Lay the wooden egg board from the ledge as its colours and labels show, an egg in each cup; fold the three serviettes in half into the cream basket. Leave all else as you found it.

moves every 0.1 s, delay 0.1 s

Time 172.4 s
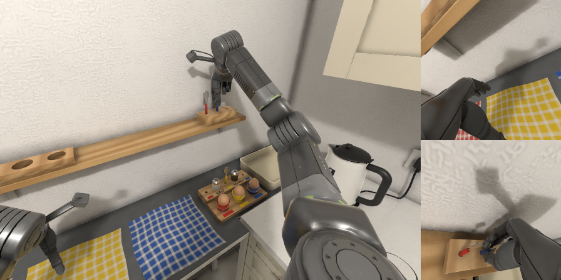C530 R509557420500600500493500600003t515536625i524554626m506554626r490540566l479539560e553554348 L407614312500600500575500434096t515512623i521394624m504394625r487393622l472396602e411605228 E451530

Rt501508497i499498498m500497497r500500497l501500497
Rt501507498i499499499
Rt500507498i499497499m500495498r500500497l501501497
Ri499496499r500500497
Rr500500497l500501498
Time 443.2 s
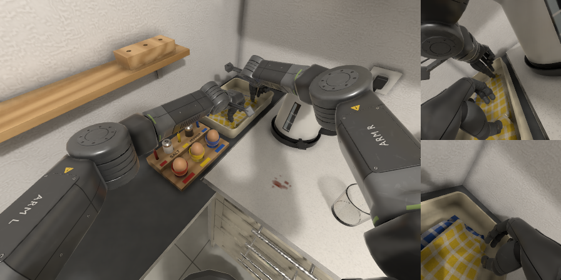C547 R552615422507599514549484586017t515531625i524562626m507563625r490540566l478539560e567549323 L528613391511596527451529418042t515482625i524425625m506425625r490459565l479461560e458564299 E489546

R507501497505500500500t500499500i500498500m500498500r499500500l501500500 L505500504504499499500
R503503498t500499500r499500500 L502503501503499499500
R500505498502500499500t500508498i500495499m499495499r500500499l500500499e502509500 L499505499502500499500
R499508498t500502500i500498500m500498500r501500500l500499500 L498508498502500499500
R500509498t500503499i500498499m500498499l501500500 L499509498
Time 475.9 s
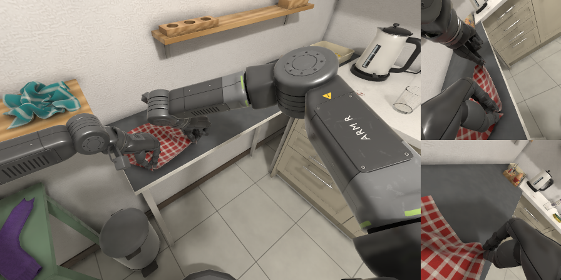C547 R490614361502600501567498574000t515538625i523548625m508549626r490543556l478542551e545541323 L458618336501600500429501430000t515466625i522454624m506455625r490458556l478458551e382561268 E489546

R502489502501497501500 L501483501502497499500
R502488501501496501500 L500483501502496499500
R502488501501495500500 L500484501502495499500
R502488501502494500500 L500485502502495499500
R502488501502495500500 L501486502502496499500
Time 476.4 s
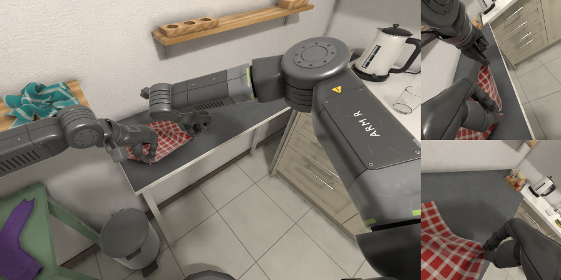C547 R490610362501600504561497579000t514538625i523548625m508549626r490543556l478542551e547537322 L457610338502600504434504425000t515466625i522454624m506455625r490457556l478458551e381559267 E489546

R502490501501496500500 L501489502502497499500
R501492501501497500500 L501492501501497499500
R501495500 L501495500
R501497499500499501500
R501498499
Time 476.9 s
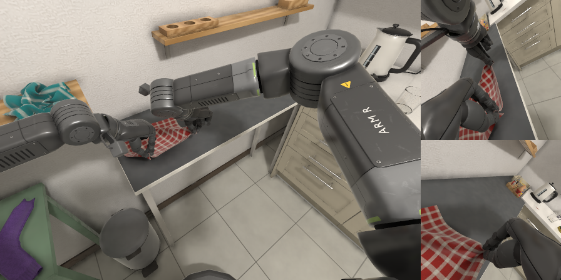C547 R490606363501600505558496582000t514538625i523548625m508549626r490543556l478542551e549535322 L457607338503600506437506423000t515466625i522454624m506455625r490457556l478458551e380558267 E489546

hold
hold
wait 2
R501495500501498500500 L501494500501498499500
R501490502501495500500 L501489502502497499500
R502484504502493501500 L501483503503495498500
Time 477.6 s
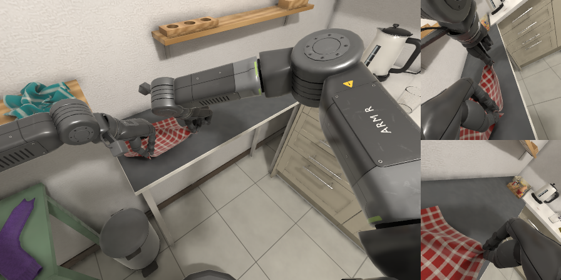C547 R490605363500600505555495583000t514538625i523548625m508549626r490543556l478542551e550534322 L457605339504600507439508421000t515466625i522454624m506455625r490457556l478458551e380557266 E489546

R503480505502491502500 L502479504504494498500e498491499
R504475506503489502500e517485497 L503474506505493497500
R505471508504487502500e519483496 L504471508506492497500
R506469509506487501500e522483495 L506469508507491497500
R507470509506487501500e522486495 L507470508507491497500
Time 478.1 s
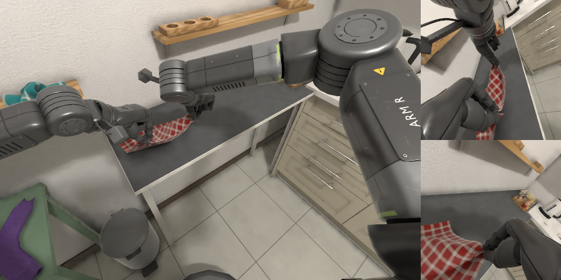C547 R491592367496599511538491592000t514538625i523548625m508549626r490543556l478542551e559527320 L459593343508598516450518415000t515466625i522454624m506455625r490457556l478458551e380553267 E489546

R508471509506487501500e523486494 L508470508507492496500
R509471509506487501500 L509471508507492496500
R510473508507488500500 L511472507507492497500
R511474508507489500500 L512473507506492498500
R512474508508490500500 L513473507507492497500
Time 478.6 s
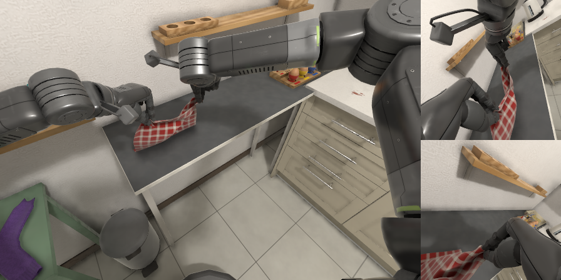C547 R495579372492597521517481597000t514538625i523548625m508549626r490543556l478542551e571521317 L463578348510595529464531412000t515466625i522454624m506455625r490457556l478458551e383550270 E489546

R514474508509490500500 L514475507508493497500
R515476507510490499500 L516476506508493498500
R517476508511490498500e524493490 L518475507508493498500
R518476509512491497500 L520476507508492498500
R519476510513491497500 L521477508508492498500
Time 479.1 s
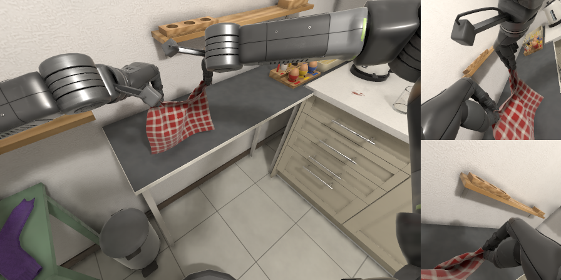C547 R503566378490593536500463593000t514538625i523548625m508549626r490543556l478542551e583518313 L471566352510590543477544413000t515466625i522454624m506455625r490457556l478458551e389548278 E489546

R520478511514492497500 L523478508508493498500
R521479511514492498500 L523478509509493498500e523491519
R521480511513493498500 L524480508508493498500
R522481511512493498500 L524480508508494498500
R522482512511494499500 L524482508507494499500
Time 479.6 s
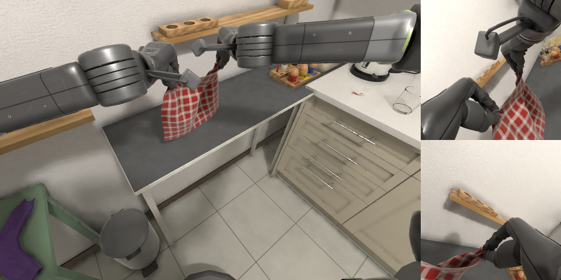C547 R513556385487583555486444581000t514538625i523547625m508549626r490543556l478542551e595520307 L483556358507583556489556418000t516466625i522454624m506455625r490457556l478458551e401544288 E489546

R521484512510494500500e521507489 L524483509506494499500
R521485513509495501500e520507489 L524485509506495499500
R522486513508495502500e518509490 L524486509505495499500
R522486513508496503500 L524486509505495500500
R522487512507496503500 L525487510505495500500
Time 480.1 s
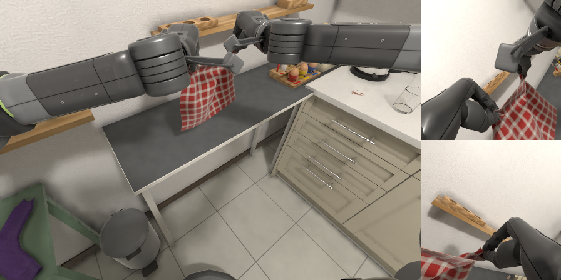C547 R524548392480573566481432570000t514538625i523547625m508549626r490543556l478542551e606524302 L495548363502577563497563423000t516466625i522454624m506455625r490457556l478458551e416541295 E489546

R523487512507496503500 L526487510505495500500e532491510
R524488513507495504500 L527488510504496499500e534491509
R525489513506495504500 L527488509504496499500e534491507
R525490513506496504500 L527490509504496500500e536492506
R523491512505496505500 L525491509503496500500e533488503
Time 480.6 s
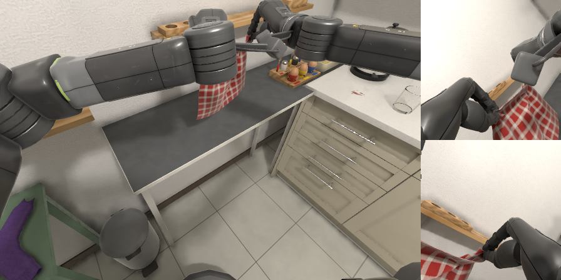C547 R536543399471564571480423561000t514537625i523547625m508549626r490543556l478542551e613531297 L508543369497573569503569427000t516466625i522454624m506455625r490457556l478458551e433536299 E489546

R520492510504497505500 L523492508503497500500e529483500
R517494508503498504500 L519494506e524481498
R513495506503498503500 L515495504502499500500e521482497
R510496505 L511496503
R507497503501499502500 L508497502501499500500
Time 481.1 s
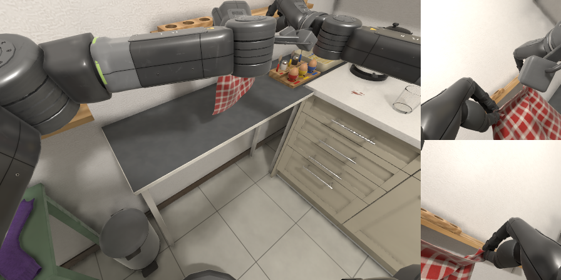C547 R544541404464558573483419556000t514537625i523547625m508549626r490543556l478542551e616536296 L518540373495570571506571430000t516466625i522454624m506455625r490457556l478458551e444529299 E489546

R503496501
hold
hold
hold
hold
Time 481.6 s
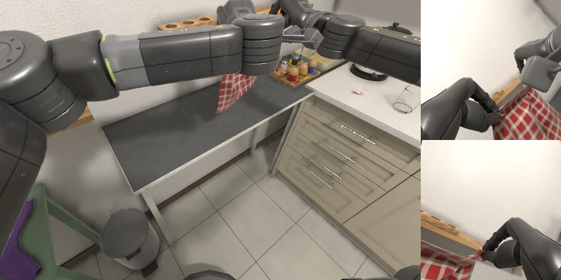C547 R545540405463557573484419556000t514537625i523547625m508549626r490543556l478542551e616536295 L519540373494570571506571430000t516466625i522454624m506455625r490457556l478458551e446529299 E489546

hold
R498498498 L498499498
R497498498
hold
hold
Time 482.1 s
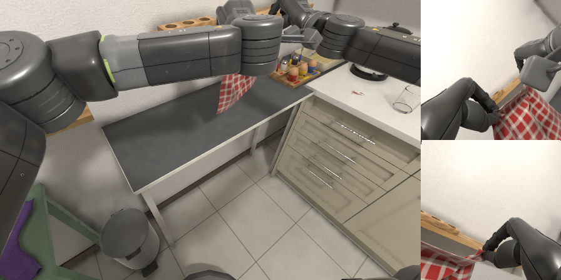C547 R545540405463558573484419556000t514537625i523547625m508549626r490543556l478542551e616536296 L519540373494570571506571430000t516466625i522454624m506455625r490457556l478458551e446529299 E489546

hold
hold
hold
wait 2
B502498499
B506494498
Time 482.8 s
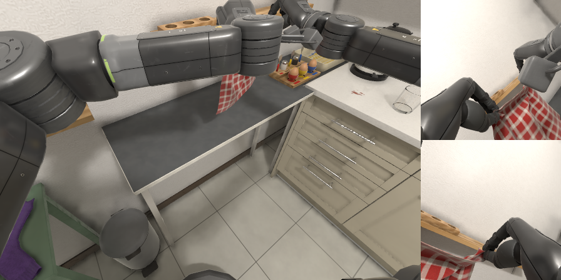C547 R545540405463558573484419556000t514537625i523547625m508549626r490543556l478542551e616536296 L519540373494570571506571430000t516466625i522454624m506455625r490457556l478458551e446529299 E489546

B512490497
B517485496
B522481494
B527476493
B532473491
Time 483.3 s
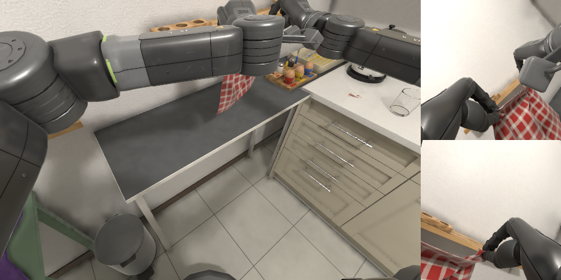C547 R545540405463557573484419556000t514537625i523547625m508549626r490543556l478542551e618536298 L519540373494570571506571430000t516466625i522454624m506455625r490457556l478458551e448529302 E489546

B535469490
B539466489
B542463489
B545460488
B547457487
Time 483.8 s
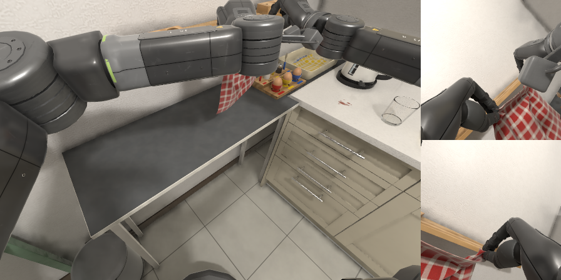C547 R545540405463557573484419556000t514537625i523547625m508549626r490543556l478542551e618536298 L519540373494570571506571430000t516466625i522454624m506455625r490457556l478458551e448529302 E489546

B551454486
B552454485
B554453485
B555451485
B556450485
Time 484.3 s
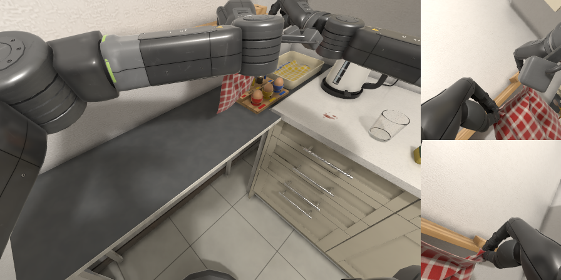C547 R545540405463557573484419556000t514537625i523547625m508549626r490543556l478542551e618536299 L519540373494570571506571430000t516466625i522454624m506455625r490457556l478458551e448529303 E489546

B555450485
B555451485
B554452485
B553453485
B551455486
